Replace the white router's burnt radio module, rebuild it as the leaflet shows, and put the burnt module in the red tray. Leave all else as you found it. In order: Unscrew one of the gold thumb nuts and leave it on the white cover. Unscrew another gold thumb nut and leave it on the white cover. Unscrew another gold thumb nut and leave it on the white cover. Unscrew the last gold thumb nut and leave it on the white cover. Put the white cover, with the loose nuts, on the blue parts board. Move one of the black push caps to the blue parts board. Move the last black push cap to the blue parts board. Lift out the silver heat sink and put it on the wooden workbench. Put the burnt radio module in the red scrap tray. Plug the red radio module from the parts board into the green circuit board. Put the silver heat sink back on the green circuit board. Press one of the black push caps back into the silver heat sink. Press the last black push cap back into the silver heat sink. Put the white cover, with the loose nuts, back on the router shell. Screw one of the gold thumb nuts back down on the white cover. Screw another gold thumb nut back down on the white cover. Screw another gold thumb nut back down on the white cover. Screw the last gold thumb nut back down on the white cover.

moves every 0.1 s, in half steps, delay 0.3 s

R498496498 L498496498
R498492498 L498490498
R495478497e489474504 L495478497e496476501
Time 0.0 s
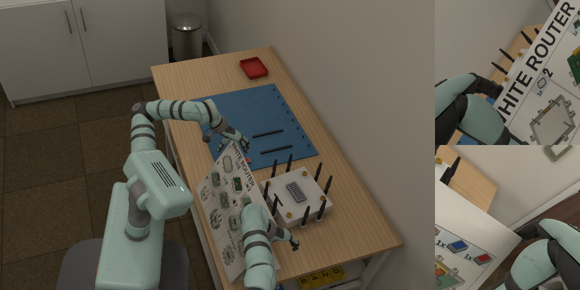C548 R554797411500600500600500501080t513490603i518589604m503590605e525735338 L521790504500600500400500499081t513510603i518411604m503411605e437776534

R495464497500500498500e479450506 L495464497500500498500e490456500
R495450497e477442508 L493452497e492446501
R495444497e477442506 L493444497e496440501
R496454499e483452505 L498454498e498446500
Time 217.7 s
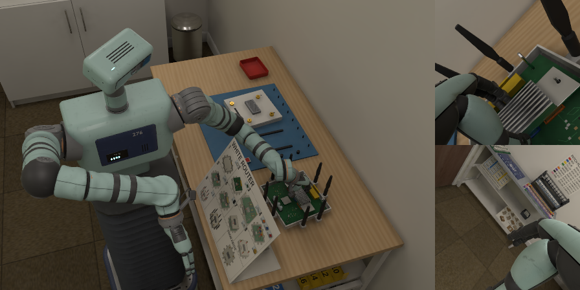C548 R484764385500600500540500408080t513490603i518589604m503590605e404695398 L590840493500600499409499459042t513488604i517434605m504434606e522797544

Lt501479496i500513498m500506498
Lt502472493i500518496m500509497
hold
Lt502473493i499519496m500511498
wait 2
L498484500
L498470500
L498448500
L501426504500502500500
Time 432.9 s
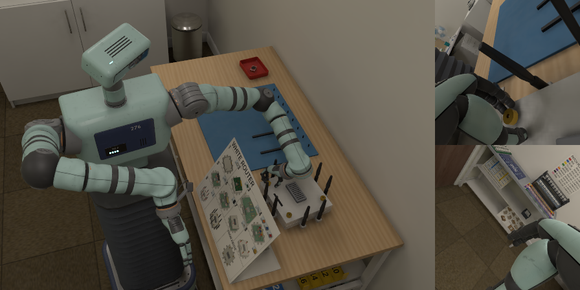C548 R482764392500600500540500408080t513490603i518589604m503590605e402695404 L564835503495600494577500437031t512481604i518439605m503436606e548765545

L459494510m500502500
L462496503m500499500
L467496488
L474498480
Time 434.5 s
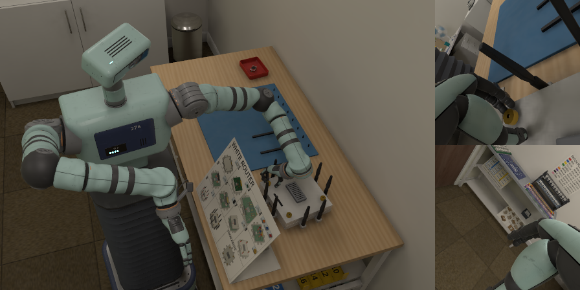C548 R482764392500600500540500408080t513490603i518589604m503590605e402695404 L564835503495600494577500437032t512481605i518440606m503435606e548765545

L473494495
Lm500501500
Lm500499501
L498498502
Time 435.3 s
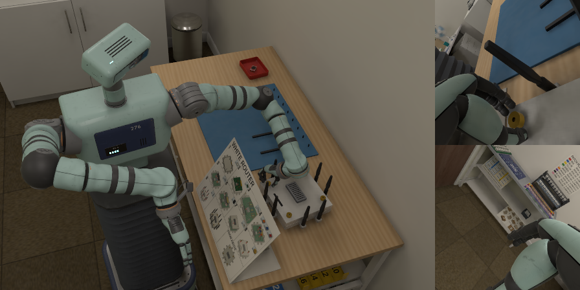C548 R483764392500600500540500408080t513490603i518589604m503590605e402695404 L559835502495600494577500437029t512481605i518440606m504440606e548765547

hold
hold
L496498501500494500500
L496498501500488500500
L498496500500482500500
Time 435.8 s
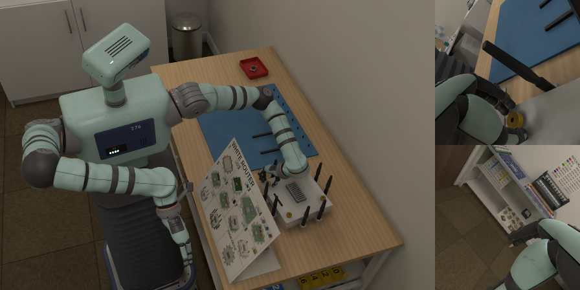C548 R482764392500600500540500408080t513490603i518589604m503590605e402695404 L560835502495600494577500437029t512481605i518440606m504439606e547765547

L496496501500474500500
L496498503500470500500
L496498501500468500500
L496498501500466500500
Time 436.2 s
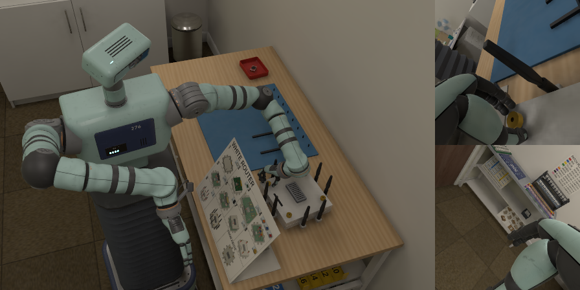C548 R482764392500600500540500408080t513490603i518589604m503590605e402695404 L560835502496600493584500445029t512481605i518440606m504439606e547765548

L496498501500466500500
L496496501500468500500
L496496501500472500500
L496498503500480500500
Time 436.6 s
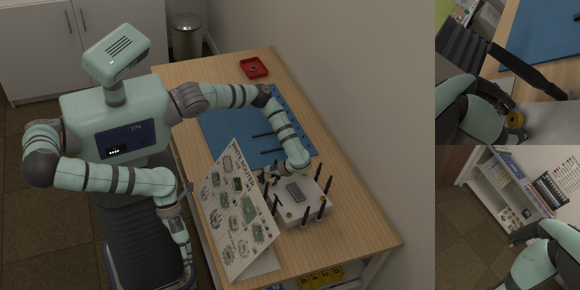C548 R482764392500600500540500408080t513490603i518589604m503590605e402695404 L559836502497600493595500468029t512481605i518440606m504439606e545765551

L498498502500486498500
hold
L498496500
hold
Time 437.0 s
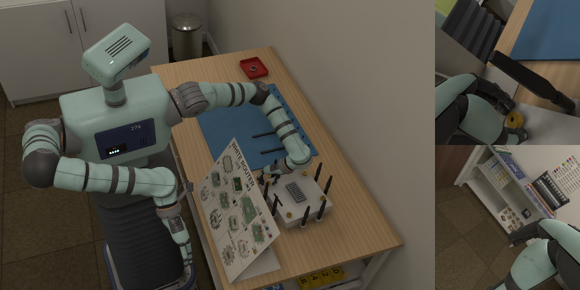C548 R482764392500600500540500408080t513490603i518589604m503590605e402695404 L559836502499600492599500487029t512481605i518440606m504439606e544764554

hold
Lt500497500i500504500m500503500
Lt500494500i500506500m500506500
Li500506500
Lt500495500i500506500m500506500
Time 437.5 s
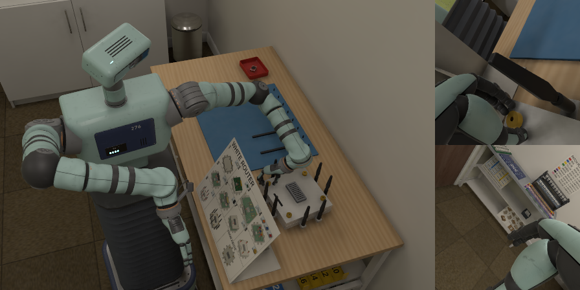C548 R483764392500600500540500408080t513490603i518589604m503590605e402695404 L559836502499600492599500488028t512481605i518441606m504440606e544764554

Lt500496500i500506500m500506500
Lt500501500i500506500m500506500
Li500501499
Lt501493498i499504498m500502498
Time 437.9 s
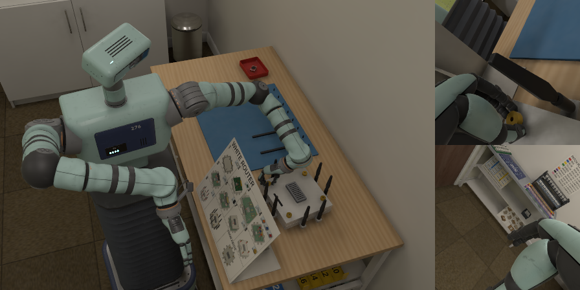C548 R482764392500600500540500408080t513490603i518589604m503590605e402695404 L559836502499600492599500488016t513476605i518447606m504447606e544764554

Lt501487497i499506498m500502498
Lt501486496i499507498
L498496500500502500500i500508498m500504499
L498496500500516500500t500489497m500504498
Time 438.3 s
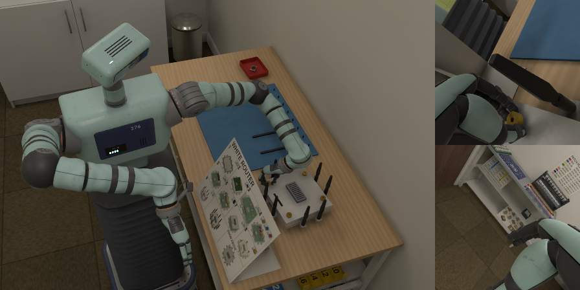C548 R482764392500600500540500408080t513490603i518589604m503590605e402695404 L559836502499600492599500488014t513475605i518449605m503448605e544764554

L498496500500530500500t500490497
L498496500500534500500t500492498i499507498e507508482
L498498500500536500500t499492498
L498498500500538500500m501503499
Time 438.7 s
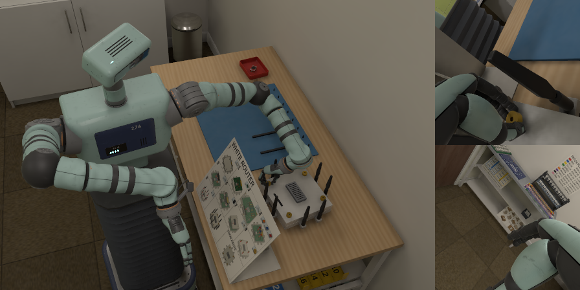C548 R482764392500600500540500408080t513490603i518589604m503590605e402695404 L559836502498600492597500477013t514474604i518449606m503449605e545764552

L498496500500536500500t497490497i500508497
L498498500500536500500t497489497i500509497
L498498500500536498500
L498496500500536498500t497488497
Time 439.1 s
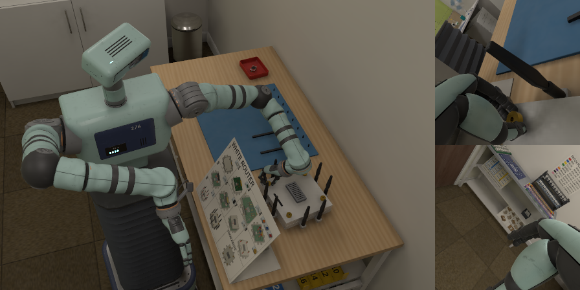C548 R482764392500600500540500408080t513490603i518589604m503590605e402695404 L559836502496600493587500451014t515475605i517448606m504449605e547765549

L500496500500538500500t497487496i500509497m500503499
L500498500500538500500
L498498498500536500500
L498496498500536500500t497489496
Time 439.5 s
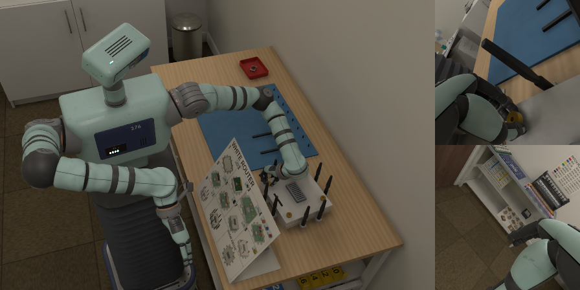C548 R482764392500600500540500408080t513490603i518589604m503590605e402695404 L560836502494600495570500429014t514475605i518448606m504449605e548765546

L498496500500536500500t497491497i499508497
L498496500500536500500t497490497
L498498500500534500500t498489497i499509497e496512499
L498496500498522500500
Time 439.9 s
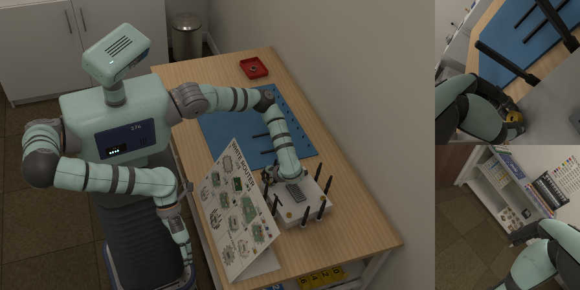C548 R482764392500600500540500408080t513490603i518589604m503590605e402695404 L560836502493600497548500412012t514474604i519449606m503449605e549766544

Lt497489497
Li499510497
hold
Lt497492498i499507498
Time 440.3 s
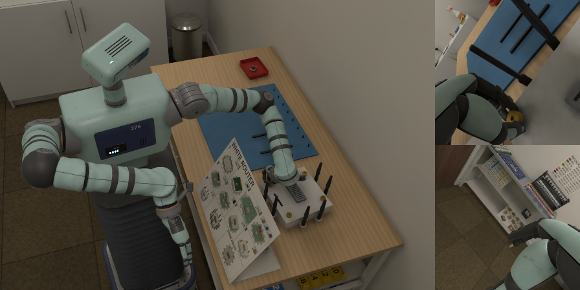C548 R482764392500600500540500408080t513490603i518589604m503590605e402695404 L560836502492600497533500406012t514474604i519448606m503449605e548767544

Lt499497499i500502499m500501499
Lt500501500i500499500m500499500
Lt500501500i500499500m500498500
Lt500502500i500498500m500498500
Lt500502500i500498500m500498500
Lt499506500i500494500m500494500
Lt499507500i499492500m500491500
Li499492500
Lm500496500
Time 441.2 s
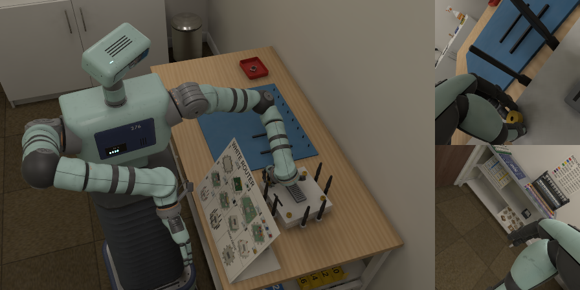C548 R483764392500600500540500408080t513490603i518589604m503590605e402695404 L560835502492600497533500406019t514477605i519445606m503446605e548767544

Li500499500
hold
hold
hold
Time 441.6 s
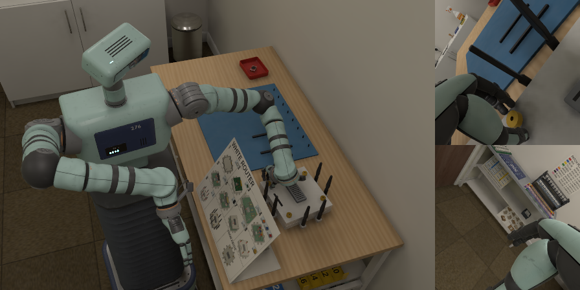C548 R482764392500600500540500408080t513490603i518589604m503590605e402695404 L560835502492600497533500406033t513483605i518438606m503438605e548767544

L498486500
L498470500
L496444503
L496422503
L498412500
L498406500e512414500
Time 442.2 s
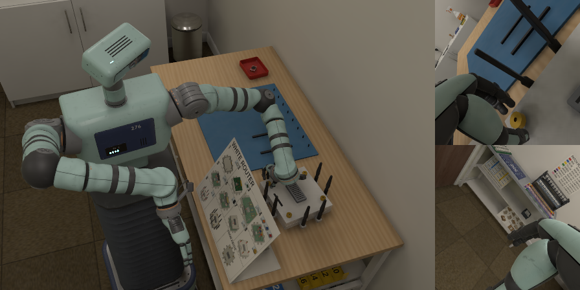C548 R483764392500600500540500408080t513490603i518589604m503590605e402695404 L560829502492600497533500405033t513483605i518438606m503438605e550761545

L498408502
L498416502e501406496
L496436501e500424488
L496460501
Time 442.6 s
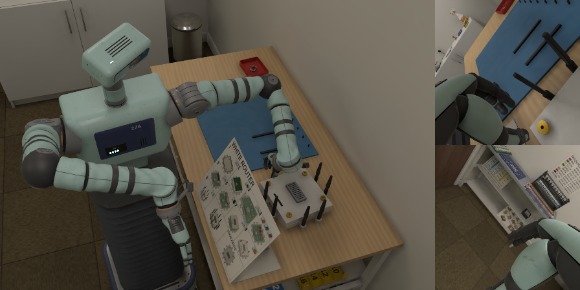C548 R482764392500600500540500408080t513490603i518589604m503590605e402695404 L560812502493600497533499405033t513483605i518438606m503438605e552742546

L498480502
L498490502
hold
hold
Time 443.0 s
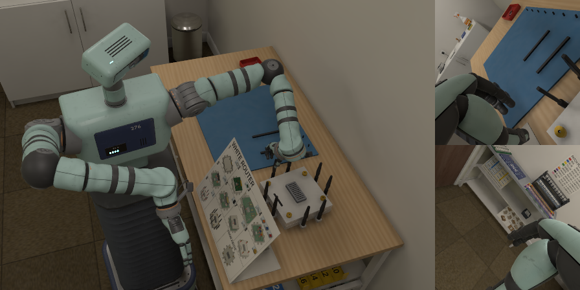C548 R482764392500600500540500408080t513490603i518589604m503590605e402695404 L560801501492600497533500405033t513483605i518438606m503438605e552731544

hold
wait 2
L496494503500500498500
hold
hold
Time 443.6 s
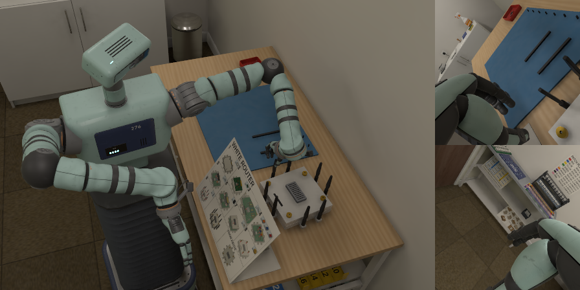C548 R482764392500600500540500408080t513490603i518589604m503590605e402695404 L560801501492600497533500405033t513483605i518438606m503438605e552730544

hold
L486490499t500505500i500496500m501496500
L470482493t500511500i500490500m501490500
L449472487t500515500i500485500m500485500
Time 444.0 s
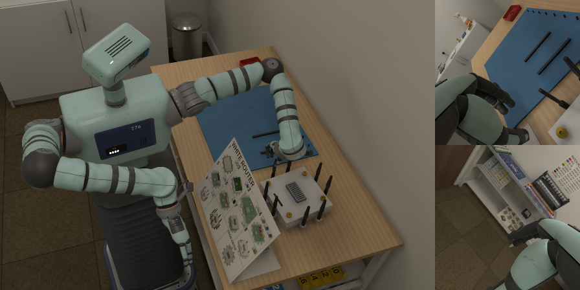C548 R482764392500600500540500408080t513490603i518589604m503590605e402695404 L560801502493600497533500405033t513483605i518438606m503438605e552730545

L436464484t500518500i500483500m500483500
L444468486t500518498i500486499m500482499
L462478491t500513498i500488498
L479486498
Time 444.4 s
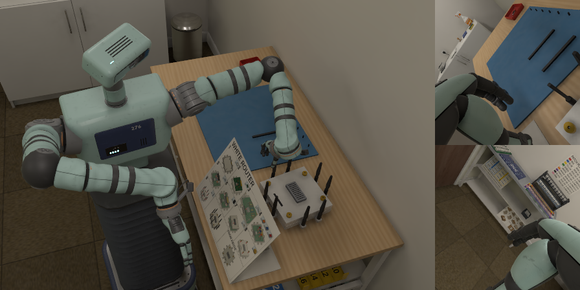C548 R483764392500600500540500408080t513490603i518589604m503590605e402695404 L552797499493600497532499405056t513495605i518426606m503426606e552727544

hold
hold
hold
hold
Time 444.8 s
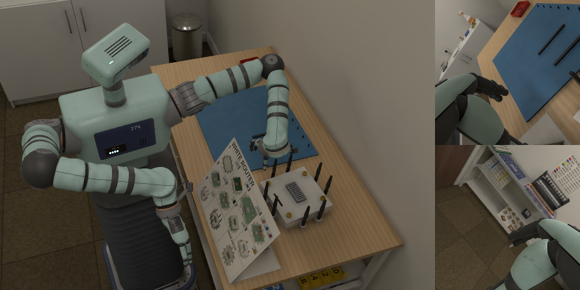C548 R482764392500600500540500408080t513490603i518589604m503590605e402695404 L545793497493600497533500405081t513510603i518411604m504411605e551725543

hold
hold
hold
L498498500
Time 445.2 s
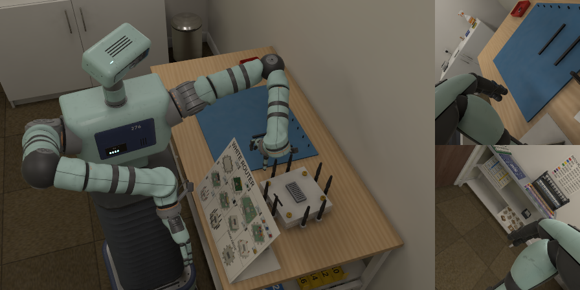C548 R482764392500600500540500408080t513490603i518589604m503590605e402695404 L545793497493600497533500405081t513511603i518411604m504411605e551725543

hold
hold
hold
L496496503
hold
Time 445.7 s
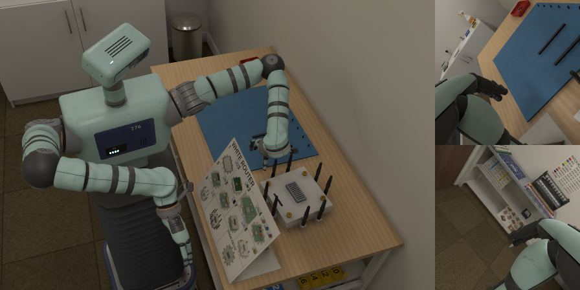C548 R483764392500600500540500408080t513490603i518589604m503590605e402695404 L545793497493600497533500405081t513511603i518411604m504411605e552725543

hold
hold
hold
hold
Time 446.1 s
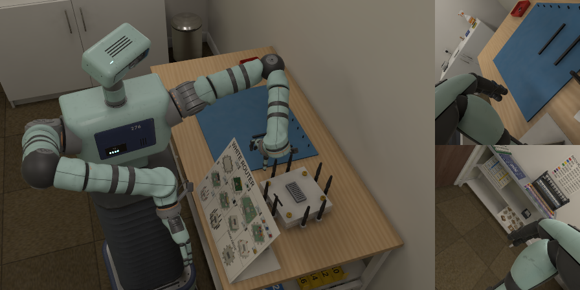C548 R482764392500600500540500408080t513490603i518589604m503590605e402695404 L545793497493600497533500405081t513511603i518411604m504411605e552725543

hold
hold
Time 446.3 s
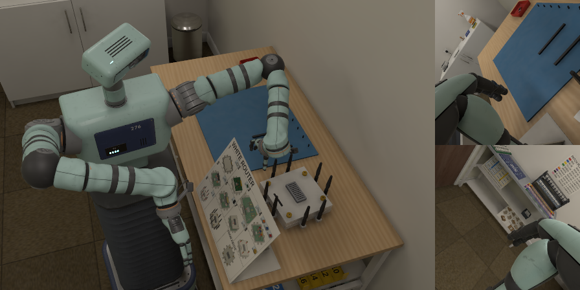C548 R482764392500600500540500408080t513490603i518589604m503590605e402695404 L545793497493600497533500405081t513511603i518411604m504411605e552725543

hold
hold
hold
hold
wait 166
done
